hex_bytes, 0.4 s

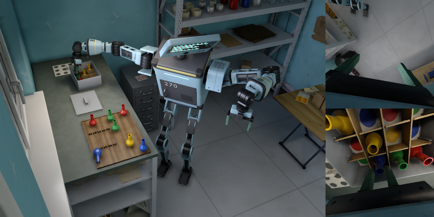R -654 1279 1990, -18 98 -10, 47 0 -88, 30. L 461 1114 1212, 0 100 0, 93 0 -38, 110. Base. Camera 1376, 2 64 77, 100 -3 0

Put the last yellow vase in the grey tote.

7F8A1E67C8098267FCB9E800800800800800800000800800800
